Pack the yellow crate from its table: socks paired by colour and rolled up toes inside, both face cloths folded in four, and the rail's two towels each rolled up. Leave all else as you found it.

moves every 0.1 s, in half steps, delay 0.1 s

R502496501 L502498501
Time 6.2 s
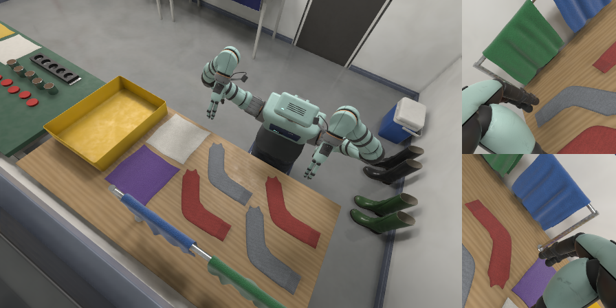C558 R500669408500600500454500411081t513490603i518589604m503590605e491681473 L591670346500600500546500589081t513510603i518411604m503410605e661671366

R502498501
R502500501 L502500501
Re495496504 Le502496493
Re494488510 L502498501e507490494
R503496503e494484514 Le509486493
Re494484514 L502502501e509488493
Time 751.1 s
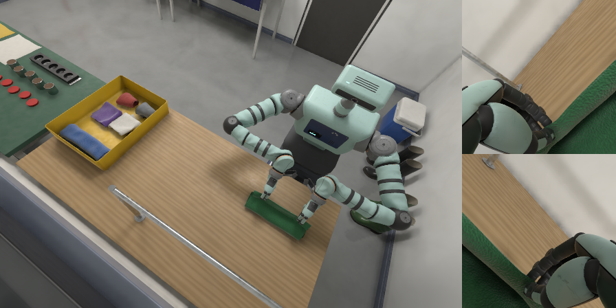C558 R563739340488597481447477418000t513536602i517549605m503549604e520699412 L601738316488597481553523582001t514464602i518451604m504451604e685700308

R514528521493500506500 L514528521493500504500i499509497
R511526518 L511526518
R511524516498500501500 L511524516498500501500
R511522516498500501500 L510522514498500501500
R510522514 L508522514498500501500
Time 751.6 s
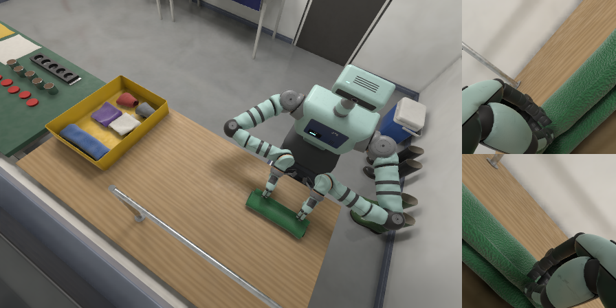C558 R566746345485596476448472419000t513536602i517549605m503549604e522705413 L604746320485596476552528581001t514464602i518451605m504451604e686706309

R507520509499500502500 L507520510498500501500
R504516507 L504516507499500502500
R502512506498500501500 L504512505
R501508504 L503508503498500501500
R501504502
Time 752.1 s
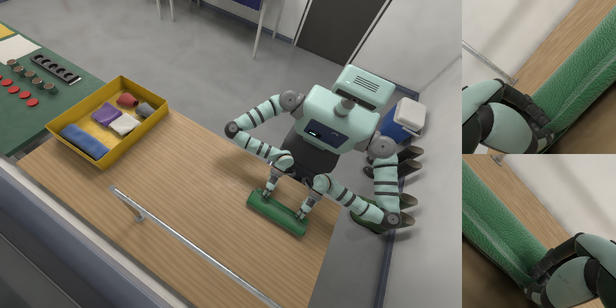C558 R568752347484595475448470420001t513536603i517549605m503549604e523710415 L606751323484596475552530580001t514464602i518451605m504451604e687711311

hold
hold
R501498502502500499500 L500498500504500499500
R501496502505500496500e498488494 L500496500505500496500
R502496501507500496500t501506498i500494498m500499500e498486492 L502494499505500496500t500495498i500506498m500501500e496484495
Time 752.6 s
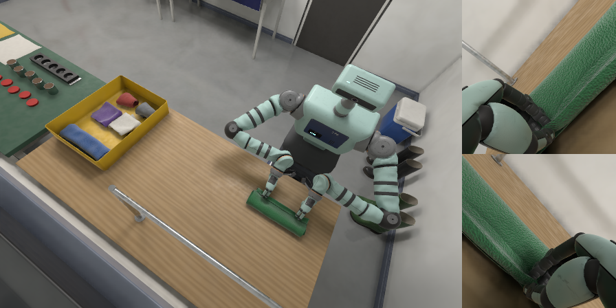C558 R568752347484596475448471420001t513536603i517549605m503549604e522709414 L605752323485596476552528580001t514464602i518451605m504451604e687711311

R502496501509500495500t500497501i500499500m500502501 L502494501507500496500t499504501i500501500m500498501
R502494501509500493500t499488502i500506501m500506502 L503496503510500493500t499512502i500495500m500494501
R502494501509502493500t499490501i500504500m500504501 L503496503510500493500t499510502i500496501m500496501
R503496503510500493500t500487501i500510500m500508501 L503496503509500493500t499514502i500490501m500492501
R504498505510500493500t500497500i500504500m500502500 L503496503509500493500t500505501i500494501m500497501
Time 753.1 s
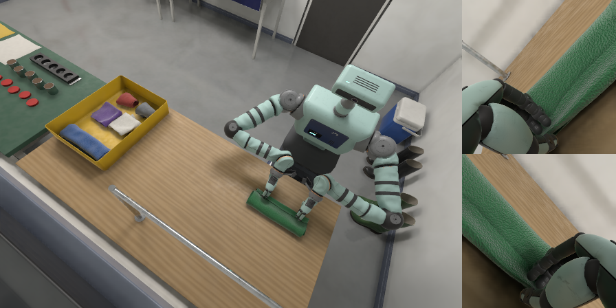C558 R568751347489598484446480418014t512526604i518553605m503553605e522707413 L606751323490598484553519582015t513474604i518447605m504447605e687707310

R504498507512500492500t500494500i500509500m500506500 L504498505512500492500t500507500i499490500m500493500
R506500507514500492500t500496500i500508500m500505500 L505500509514500492500i499492500
R507502510514500492500 L508500512514500492500i500493499
R508502514514500490500i500504500 L510502514514500490500t500501500i500496499m500498500
R511502518512500492500 L511502516512500490500i500499499
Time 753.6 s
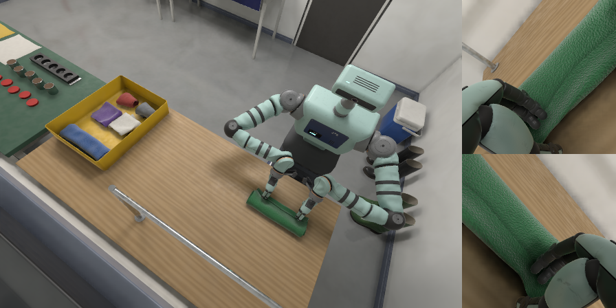C558 R570752349496600495446493416030t513519604i518564605m503560605e522705413 L607752325496600494554507584032t513482605i517436605m504439605e686706309

R514502519507500496500t500499500i500500501 L512502520507500496500i500501500
R514500521503500497500i500499501 L514502521504500499500i500503500
R514500521i500496500 L517500522503500497500m500501500
R514500521504500499500 L515500523i500503501
R514500519i500497500 L512498520502500499500i500503501
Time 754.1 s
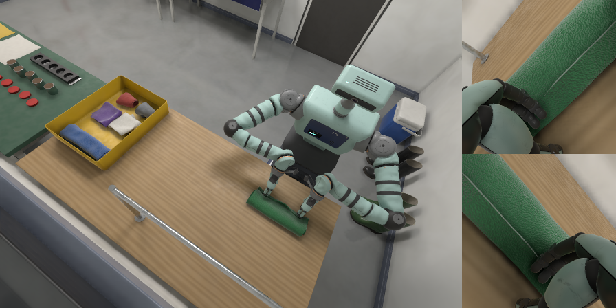C558 R573753355500600501446501416031t512518604i518563606m503561605e522705413 L611753331501600502555498584032t513482605i517437605m504439605e686706309

R511498516502500499500i500498500 L508498514
R507496510t500497500i500502500m500502500 L505496509501500498500t500503500i500499500m500497500
R504488505 L504488505499500498500
R501478502498500501500m500502500 L501478502m500498500
R499466498t500496500i500503500m500504500 L500466500499500502500t500504500i500496500m500497500
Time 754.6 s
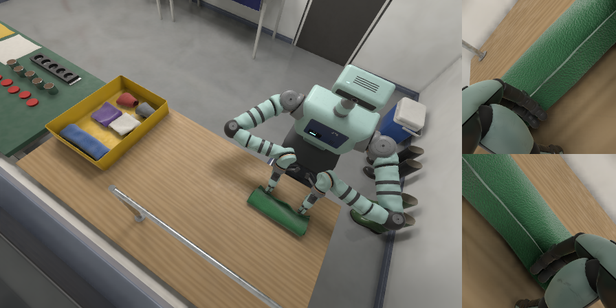C558 R575753358501600503446503416034t512516604i518563605m503562605e522704412 L613752333502600502555497584034t513484605i517438606m504437605e686705309

R499460498498500501500t500497500i500502500m500503500 L498460499497500503500t500502500i500498500m500498500
R499464496497500503500t500495500i500505500m500505500 L497464497t500505500i500495500m500495500
R496470495t500498500i500502500m500502500 L496470495498500501500t500502500i500498500m500498500
R496476495t501494500i500506500m500506500 L496476495t500506500i500494500m500494500
R496482493t501498500i500502500m500502500 L494480493t500502500i500498500m500498500
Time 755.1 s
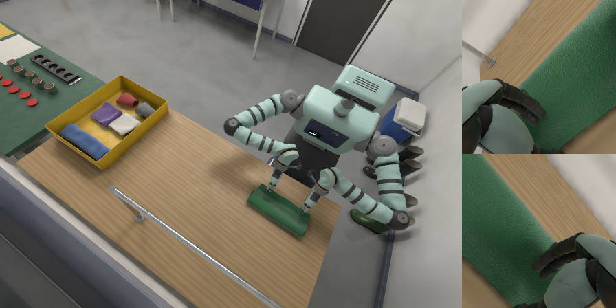C558 R574744356500600500446500416043t512512604i518567605m503567605e521698411 L612744332500600500555499584043t512488605i517433606m504433605e685699307

R493484490t500493500i500507500m500506500 L493484490t500507500i500494500m500494500
R492484488t500498500i500502500m500502500 L492486488t500503500i500498500m500498500
R492484486t500493500i500506500m500507500 L492484486t500507500i500493500m500493500
R489484484t500498500i500502500m500502500 L489484484t500503500i500497500m500497500
R487486483t500493500i500507500m500507500 L489486482t500507500i500493500m500493500
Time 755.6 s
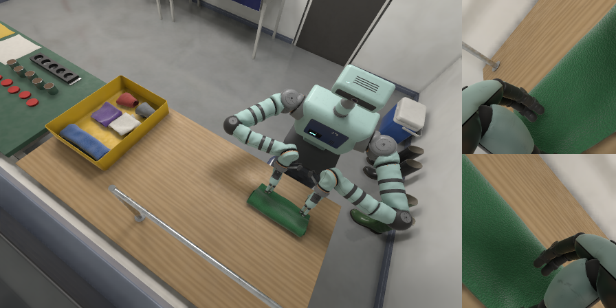C558 R572740353500600501446500416057t513505605i518574606m503575605e520695411 L609740328500600500555500584058t512495605i518425606m504426605e685696307

R486488481t500497500i500503500m500502500 L486488481t500504500i500497500m500497500
R486488479t500492500i500507500m500507500 L486488479t500507500i500493500m500493500
R485488477t500497500i500502500m500503500 L483490478t501504500i500497500m500496500
R484490473t500493500i500507500m500507500 L483492476t501506499i500494499m500493500
R484492473t500497500i500503500m500504500 L482492474t500504500m500496500
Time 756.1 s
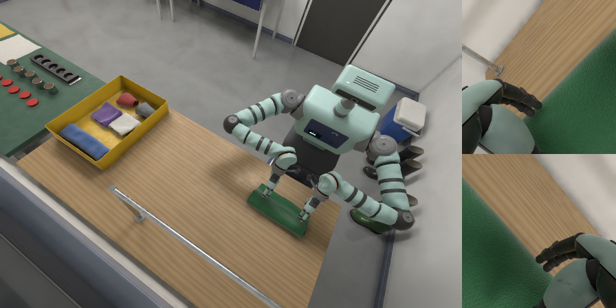C558 R567737346500600501446500416071t513497605i518581606m503581606e520694411 L605737322501600500555499584073t513503605i518418606m503418605e684695307

R485494475t500494499i500506499m501506500 L484492473t500506499i500494499m500494500
R485494477t500497500i500502500m501503500 L485494477t500502500i500498500m500498500
R486496481t500496499i500503499m500504500 L489496482t500503499i500497499m500496500
R490496486 L492496486
L496496493
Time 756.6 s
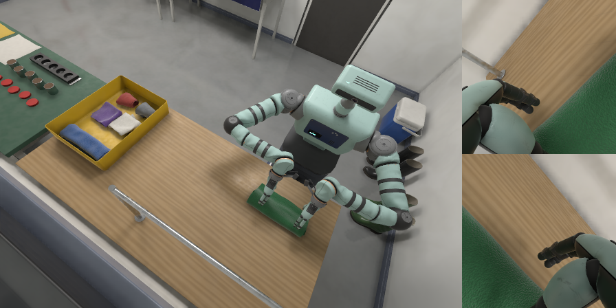C558 R563737340500600501446500416081t512491604i518587605m504587606e521695410 L601737315501600500555499584081t513509604i518412605m503412605e684695307

R500496500
hold
R501498502
L501498502
R500504500 L498504501
R498512499 L495512497
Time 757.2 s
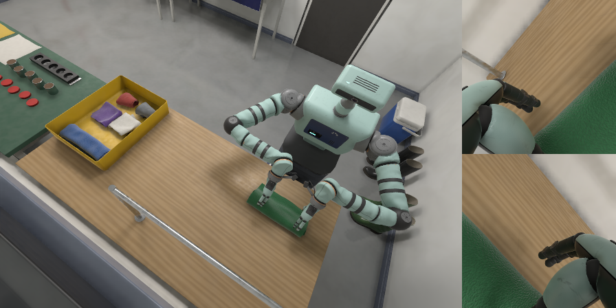C558 R562737339500600500446500416081t512490603i518589604m503589606e521695410 L600737314500600500555500584081t513511603i518414605m503410605e683696307

R495520497501500498500 L493520496502498499500
R495524495 L492524494
R496526495501500498500 L495524495502500499500
R498526499 L498526499
R500524500502500499500 L498524501
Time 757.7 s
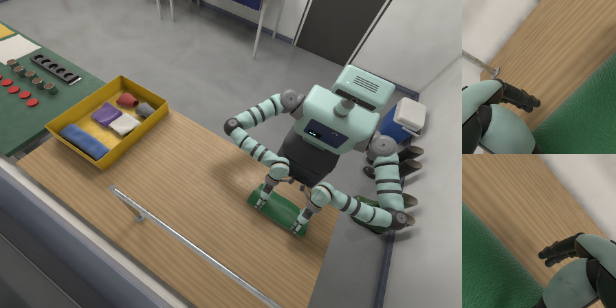C558 R561744337502600502446502416081t512490603i518589604m503589606e521699410 L598743312501600502554498584081t513511603i518414605m503410605e682699308

R501522502 L501522502500500500500
R501520502 L502522501
R501520502 L501522502
R502520501 L501520502
R502520501 L502518501
